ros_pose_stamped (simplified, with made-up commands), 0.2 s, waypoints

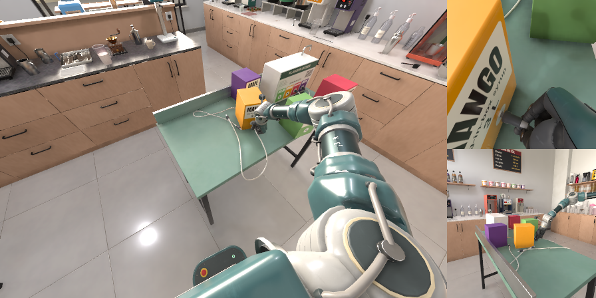R 646 -452 45, 52 36 -78, -17 -85 -51, 0, tips 9 53 119, 17 53 123, 6 45 63, -10 43 56, -22 42 51. Base. Camera 119 -38 685, 56 -24 -80, -40 -92 0
pose: {position: {x: 0.6462, y: -0.4523, z: 0.0448}, orientation: {x: -0.930, y: 0.153, z: -0.241, w: 0.232}}
gripper: {position: 0.0000}
thumb: {thumb_x: 0.0086, thumb_y: 0.0528, thumb_z: 0.1186}
index: {index_x: 0.0170, index_y: 0.0526, index_z: 0.1233}
middle: {middle_x: 0.0060, middle_y: 0.0450, middle_z: 0.0627}
ring: {ring_x: -0.0100, ring_y: 0.0428, ring_z: 0.0559}
little: {little_x: -0.0218, little_y: 0.0417, little_z: 0.0513}
base: {forward: 0.0000, left: 0.0000, turn_left: 0.000}

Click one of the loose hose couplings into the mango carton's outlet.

pose: {position: {x: 0.6660, y: -0.4420, z: 0.0499}, orientation: {x: -0.927, y: 0.168, z: -0.248, w: 0.227}}
thumb: {thumb_x: 0.0191, thumb_y: 0.0748, thumb_z: 0.1053}
index: {index_x: 0.0230, index_y: 0.0233, index_z: 0.1049}
middle: {middle_x: 0.0061, middle_y: 0.0448, middle_z: 0.0630}
ring: {ring_x: -0.0104, ring_y: 0.0423, ring_z: 0.0561}
little: {little_x: -0.0211, little_y: 0.0408, little_z: 0.0519}
base: {forward: -0.0001, left: 0.0001, turn_left: 0.002}
